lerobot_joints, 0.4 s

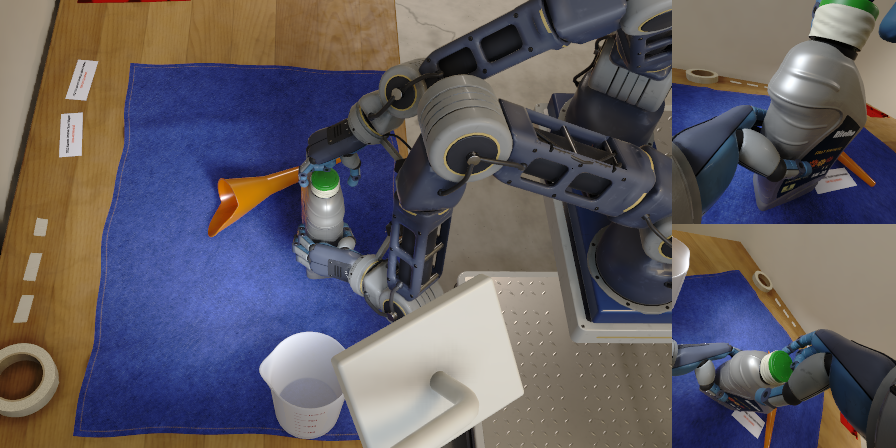R joints -61 30 -50 120 -107 -11 130, 677 26 241, 0 0 -100, 100 5 0, 39, tips 13 4 104, 13 75 105, 5 37 62, -9 34 55. L joints -2 59 -12 123 -50 -79 81, 679 29 106, 10 -90 -43, -99 -11 0, 53, tips 14 -7 105, 18 -72 105, 4 -73 105, -11 -73 102. Torso joints 554. Camera 732 769 1250, -5 -55 -83, -100 2 5
{"right_j1.pos": -61.2, "right_j2.pos": 30.1, "right_j3.pos": -49.8, "right_j4.pos": 119.5, "right_j5.pos": -106.6, "right_j6.pos": -10.8, "right_j7.pos": 130.3, "right_grip.pos": 49, "right_thumb_x.pos": 12.9, "right_thumb_y.pos": 3.9, "right_thumb_z.pos": 104.3, "right_index_x.pos": 12.6, "right_index_y.pos": 74.7, "right_index_z.pos": 104.8, "right_middle_x.pos": 5.4, "right_middle_y.pos": 36.8, "right_middle_z.pos": 62.1, "right_ring_x.pos": -8.6, "right_ring_y.pos": 33.8, "right_ring_z.pos": 55.0, "left_j1.pos": -2.2, "left_j2.pos": 58.5, "left_j3.pos": -12.4, "left_j4.pos": 123.0, "left_j5.pos": -50.1, "left_j6.pos": -78.6, "left_j7.pos": 80.6, "left_grip.pos": 66, "left_thumb_x.pos": 13.6, "left_thumb_y.pos": -6.9, "left_thumb_z.pos": 104.5, "left_index_x.pos": 18.0, "left_index_y.pos": -72.4, "left_index_z.pos": 105.4, "left_middle_x.pos": 3.7, "left_middle_y.pos": -72.9, "left_middle_z.pos": 105.3, "left_ring_x.pos": -10.6, "left_ring_y.pos": -73.1, "left_ring_z.pos": 102.1, "t1.pos": 553.9}

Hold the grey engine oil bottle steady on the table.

{"right_j1.pos": -61.2, "right_j2.pos": 30.1, "right_j3.pos": -49.8, "right_j4.pos": 119.5, "right_j5.pos": -106.6, "right_j6.pos": -10.8, "right_j7.pos": 130.3, "right_grip.pos": 38, "right_thumb_x.pos": 12.9, "right_thumb_y.pos": 8.9, "right_thumb_z.pos": 104.3, "right_index_x.pos": 12.6, "right_index_y.pos": 66.2, "right_index_z.pos": 104.8, "right_middle_x.pos": 5.4, "right_middle_y.pos": 36.8, "right_middle_z.pos": 62.2, "right_ring_x.pos": -8.7, "right_ring_y.pos": 33.7, "right_ring_z.pos": 54.8, "left_j1.pos": -2.2, "left_j2.pos": 58.4, "left_j3.pos": -12.4, "left_j4.pos": 123.1, "left_j5.pos": -50.2, "left_j6.pos": -78.4, "left_j7.pos": 80.8, "left_grip.pos": 48, "left_thumb_x.pos": 19.6, "left_thumb_y.pos": -58.9, "left_thumb_z.pos": 82.5, "left_index_x.pos": 17.7, "left_index_y.pos": -40.6, "left_index_z.pos": 98.4, "left_middle_x.pos": 4.3, "left_middle_y.pos": -55.1, "left_middle_z.pos": 102.1, "left_ring_x.pos": -10.4, "left_ring_y.pos": -64.6, "left_ring_z.pos": 101.4, "t1.pos": 553.9}
